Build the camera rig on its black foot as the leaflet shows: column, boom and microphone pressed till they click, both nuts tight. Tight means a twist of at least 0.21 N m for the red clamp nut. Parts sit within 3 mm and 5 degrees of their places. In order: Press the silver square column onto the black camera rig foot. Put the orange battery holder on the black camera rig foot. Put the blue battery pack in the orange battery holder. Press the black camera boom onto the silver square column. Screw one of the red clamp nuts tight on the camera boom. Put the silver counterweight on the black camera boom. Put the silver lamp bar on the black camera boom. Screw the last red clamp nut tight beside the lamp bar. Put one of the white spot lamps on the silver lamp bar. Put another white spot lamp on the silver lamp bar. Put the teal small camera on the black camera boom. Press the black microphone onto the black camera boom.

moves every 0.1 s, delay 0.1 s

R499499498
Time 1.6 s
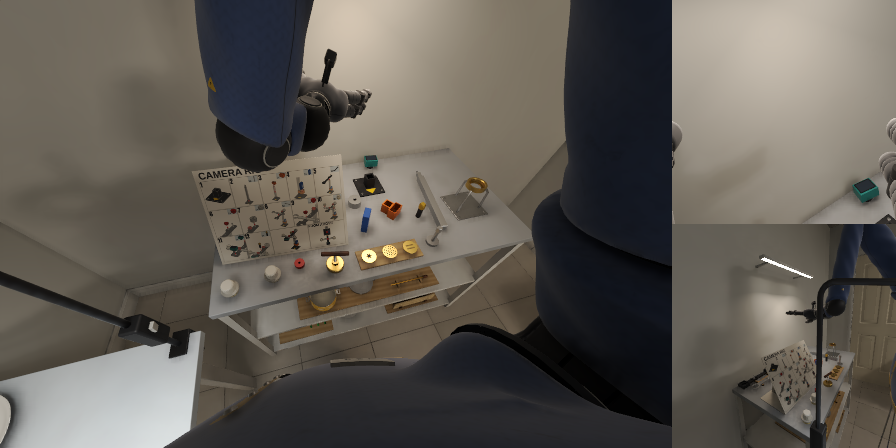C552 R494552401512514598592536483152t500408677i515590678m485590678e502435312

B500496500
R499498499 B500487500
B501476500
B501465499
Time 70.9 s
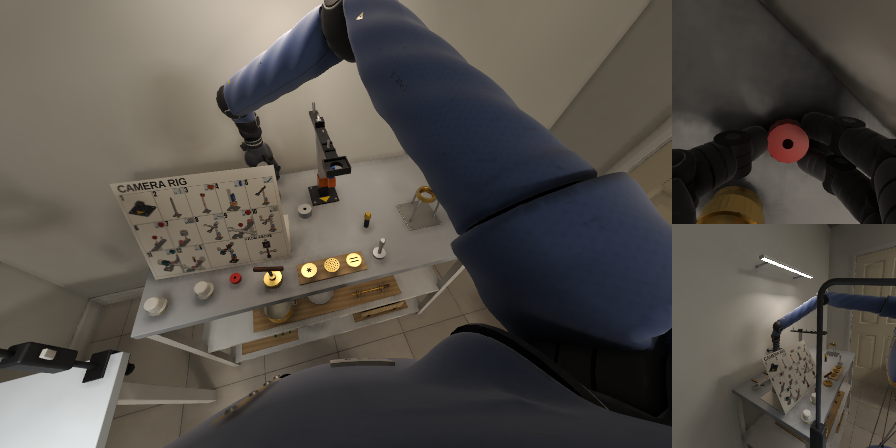C552 R425657434500600500560500580021t500479676i515522678m485521678e507519377

hold
hold
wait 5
R500496499
R499491499
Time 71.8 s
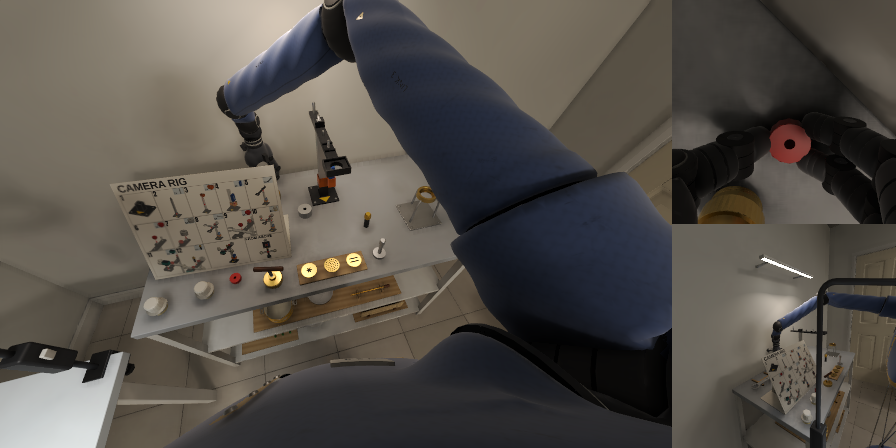C552 R425657434500600500560500580020t500480676i515523678m485521678e507518377

R496481496
R492472492
R487463487
R482457483500501500500
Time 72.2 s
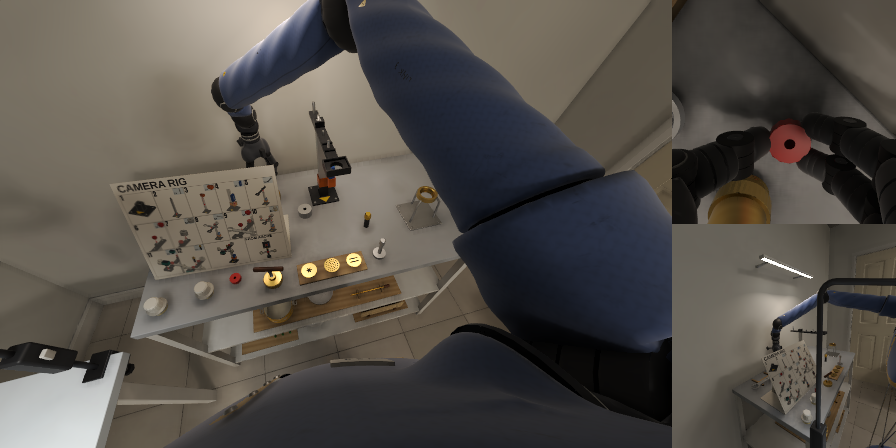C552 R423648432500600500560500580020t500480676i515523678m485521678e507511375

R481454479t500519492i500484494m500483494
R484453477500502499500t500522490i500482493m500481493
R489452476500502499500t500524489i500480492m500480492
R497452477500502500500t500526488i500479492m500479492
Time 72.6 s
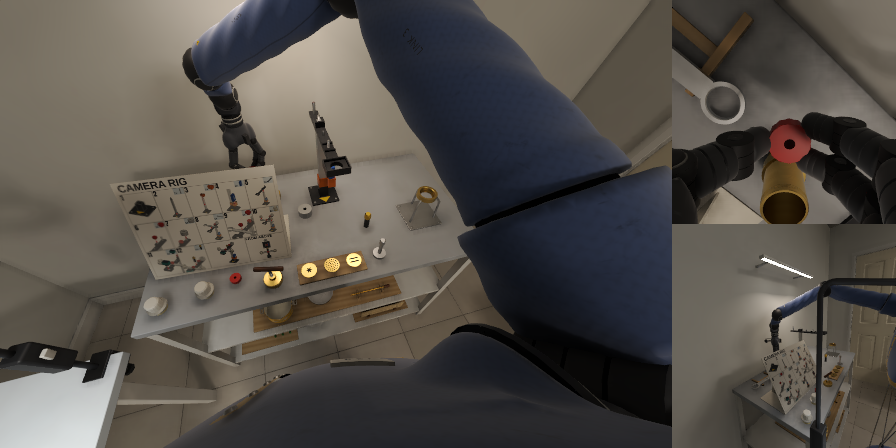C552 R416625422501600501562499578019t500480676i515522677m485521678e506497370

R507452477500502500500
R516453479499503499500
R525456481499503499500
R532460484499503499500
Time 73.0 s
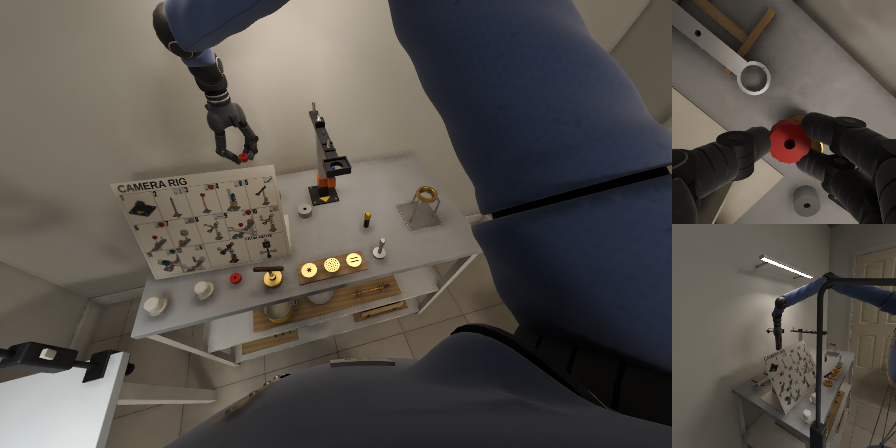C552 R420607414500600502565498576019t500480676i515522677m485520678e517482366

R539463487499503499500
R542466489499502499500
R544467491499502499500
R544468493499503499500
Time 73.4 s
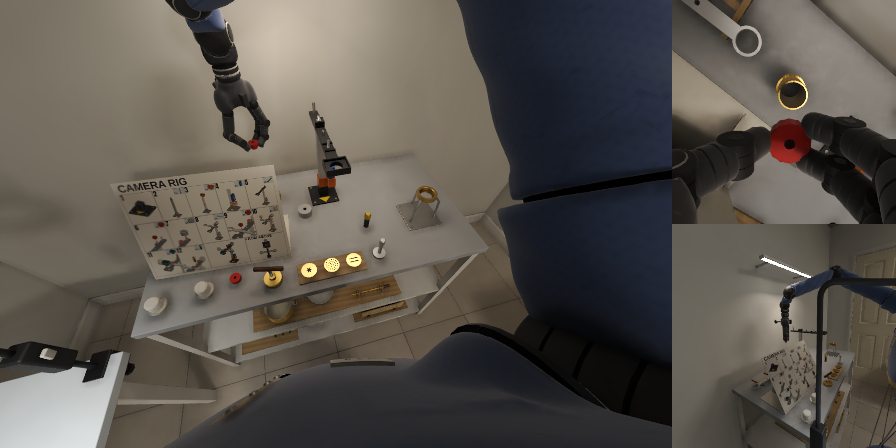C552 R437592409501600502567498574019t500480676i515522677m485520678e536470363

R544469495500503499500
R545469496500503499500
R546470497
R547471498499501499500
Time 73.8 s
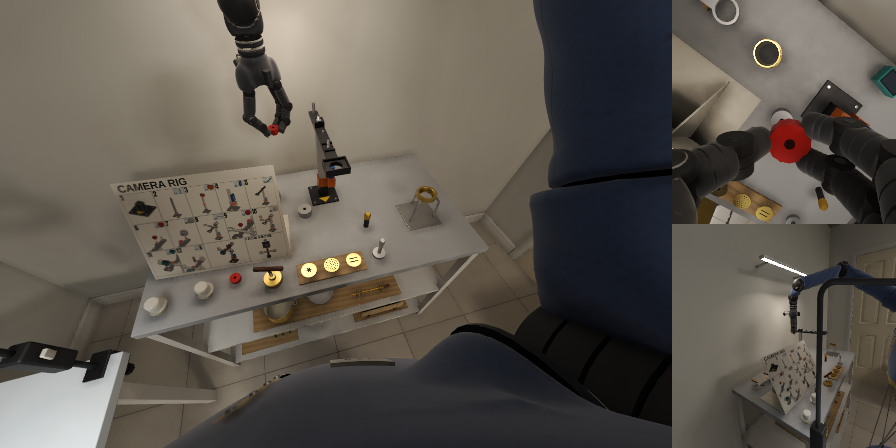C552 R456578407501600503570497571019t500480676i515522677m485520678e555462358

R546475500499501499500
R543481501
R534489502
R522494501
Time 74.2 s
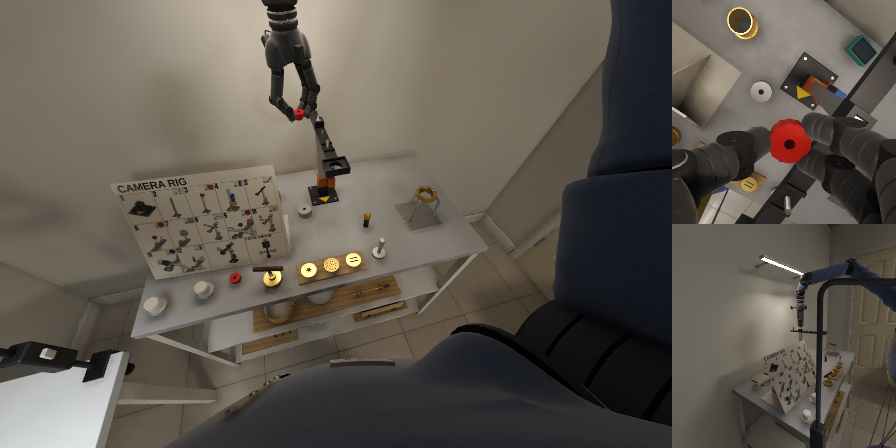C552 R476569407501600502571498570019t500480676i515522677m485520678e570458354

R509498500t500523490i500481493m500481493
Rt500517493i500485495m500485495
R499499499
Rt500518493
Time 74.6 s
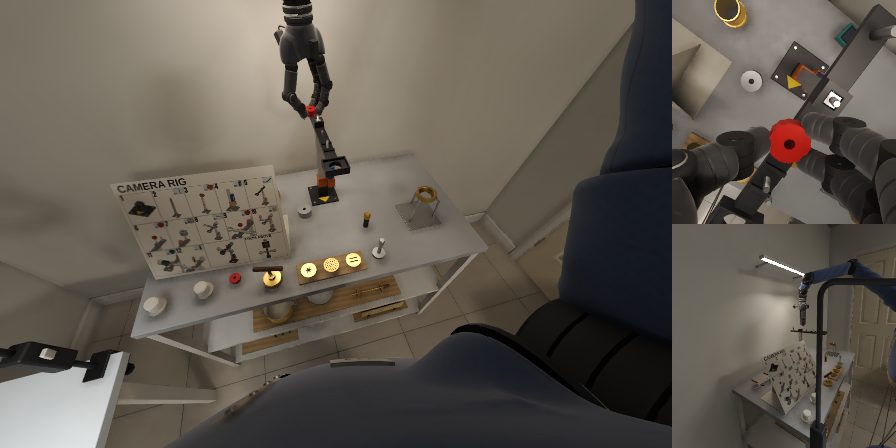C552 R479569408502600502571498570020t500480676i515522678m485521678e572457353

hold
hold
R501499504
R503500511
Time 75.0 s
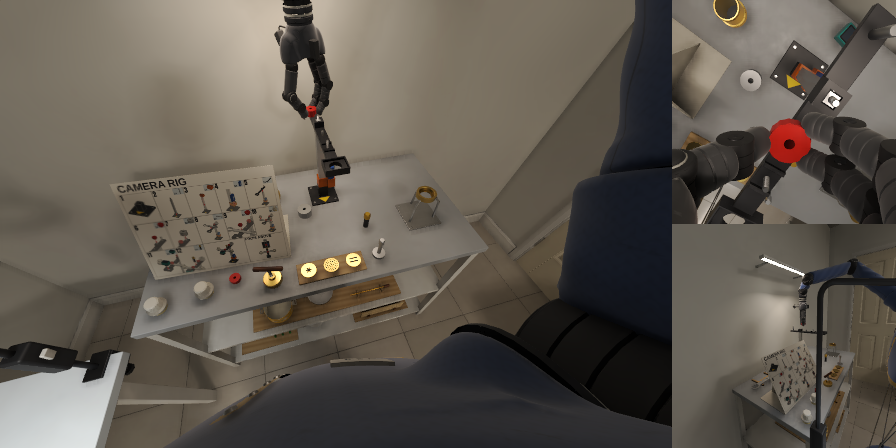C552 R480568408502600502571497570020t500479676i515522678m485521678e572458353

R505502518e495504504
R506504522e495505506
R505505520e496507507
R504506514
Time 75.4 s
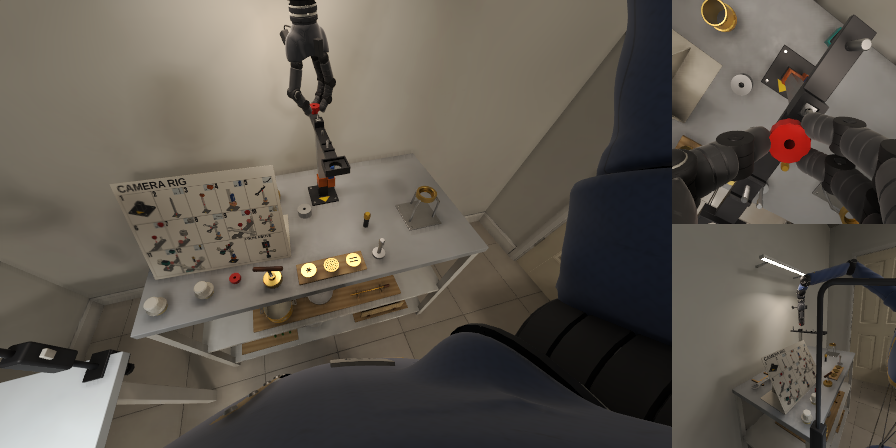C552 R482570417502600501571498570020t500479676i515522678m485521678e570459355

R502505506
R501504501
hold
R499500498
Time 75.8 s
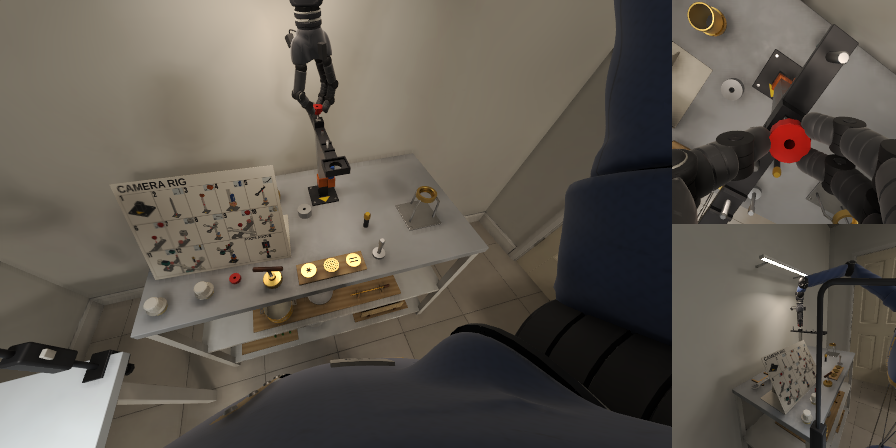C552 R484573420502600502571498570020t500479676i515522678m485521678e570461356

hold
hold
hold
R499501499
R499503499
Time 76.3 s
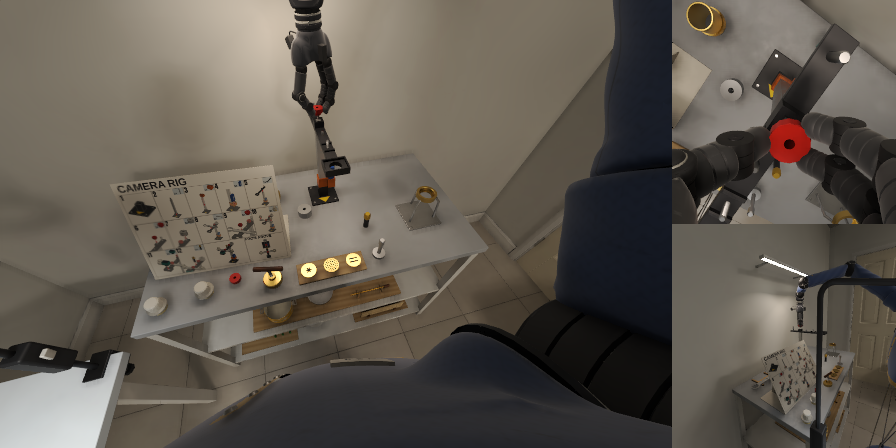C552 R483574420502600502571497570020t500479676i515522678m485521678e570461356

R499504498
R499504498
R499505499
R499505499
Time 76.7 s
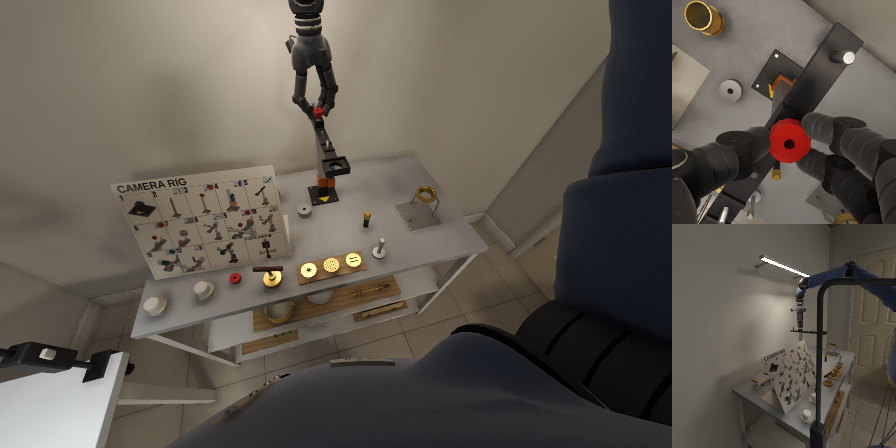C552 R483576420502600502571497570020t500479676i515522678m485521678e570462357

R500504498
R499506498t500520492i500483494m500483494
R499508499t500523490i500481492m500481493
R499499499t500525489i500479492m500479492
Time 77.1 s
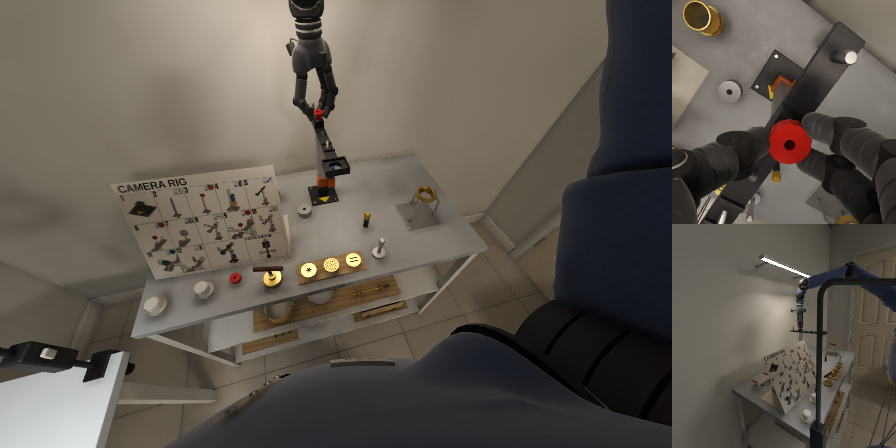C552 R483577420502600502571497570019t500480676i515522677m485520678e570463358

Rt500526488i500480493
hold
hold
hold
hold
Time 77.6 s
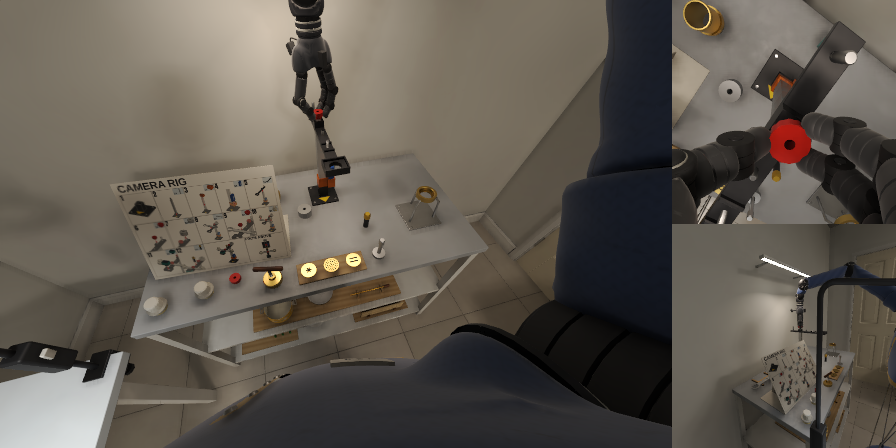C552 R483576420502600502571497570019t500480676i515522677m485520678e570462358

R499499499501521501500
R498499499501541501500
R498500500501548501500
R498500500501549501500e503515511
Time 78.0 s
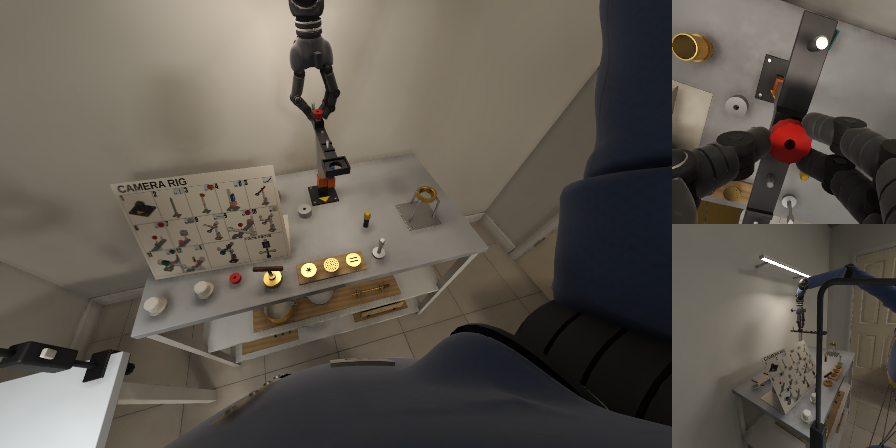C552 R483576420501600502596498529019t500480676i515522677m485520678e572467361

R499500500501549501500
R499500500501549500500
R500500500501549500500
R500500500501549501500e503513508
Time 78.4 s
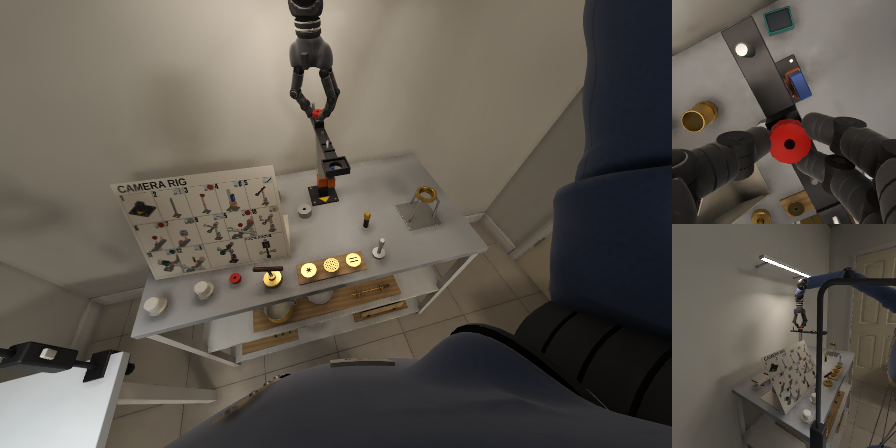C552 R483576421502600502590499457019t500480676i515522677m485520678e574472364

R500500499502549501500
R500500499502549501500
R500500499501549501500
R501500499501549501500e502513508
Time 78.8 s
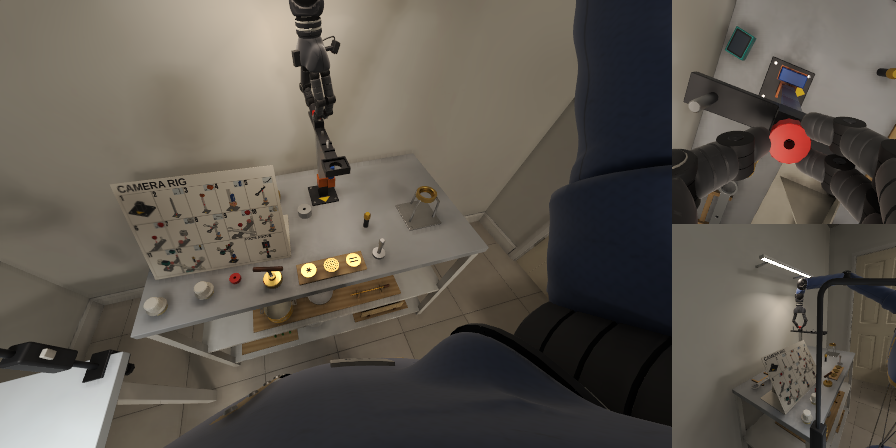C552 R483576421501600502538501407019t500480676i515522677m485520677e576478367

R501500498501548500500e499502501
R500500498501545500500e498497498
R500500498502543500500
R501500497502543501500e504509505
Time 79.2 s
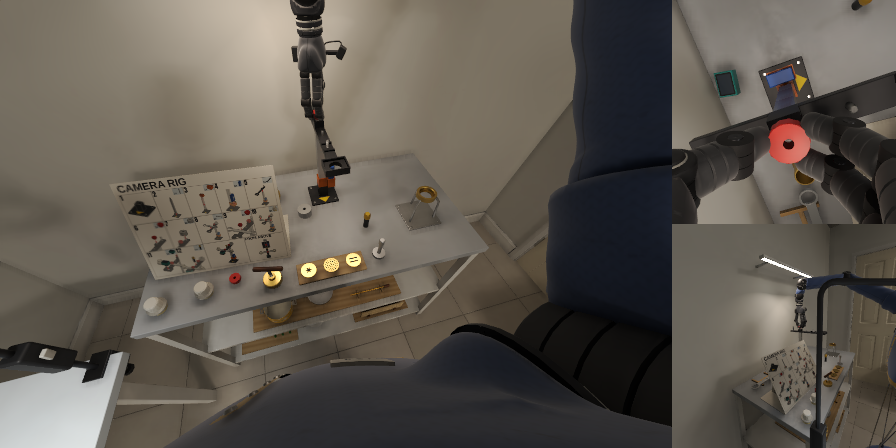C552 R484576422502600502470502405019t500479676i515522677m485520677e576478367

R501500497501543501500e502502501
R501500497501544501500e499497499
R500500496501547500500
R500500496501547500500e502509505
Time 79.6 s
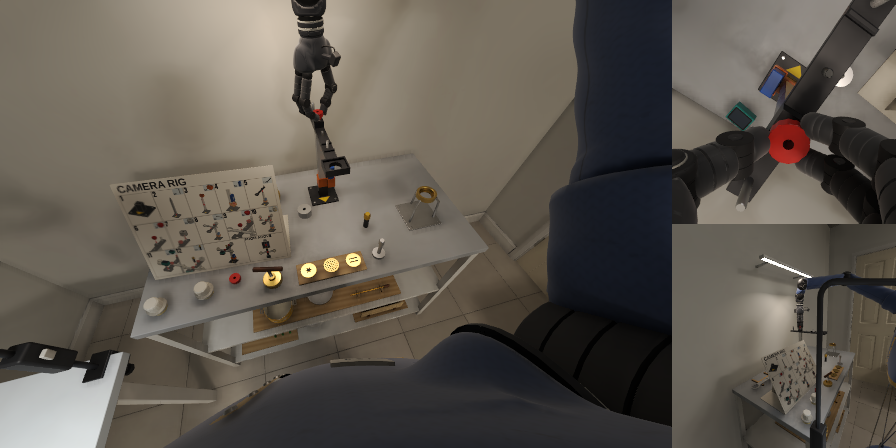C552 R485576421501600501417502444019t500479676i515521677m485520677e577478367

R500500496501545500500e499498499
R500500496502544500500e499496498
R499500496502546500500e501505503
R499500496501547501500e502508504
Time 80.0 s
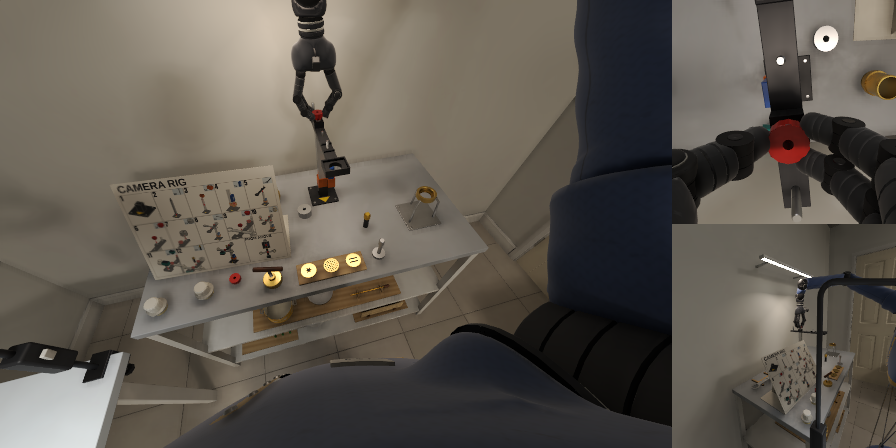C552 R485577421502600502401501510019t500479676i515521677m485520677e578478367

R499500496501546501500e498498499
R498500496501544500500e497498499
R498500496501544500500e499506504
R498500496501547501500e502512507
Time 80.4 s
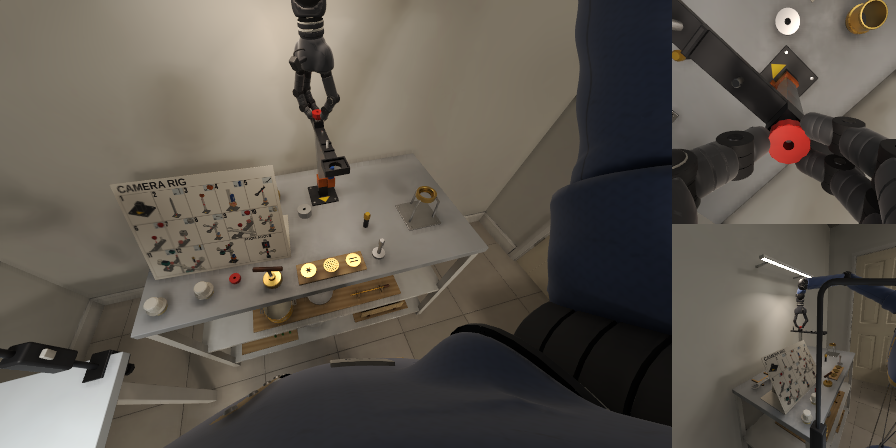C552 R485576420502600502429500571019t500479676i515522677m485520678e578478367

R497500496501547501500e499503502
R497500497501545501500e496497499
R497500497501539501500
R498500497500523500500
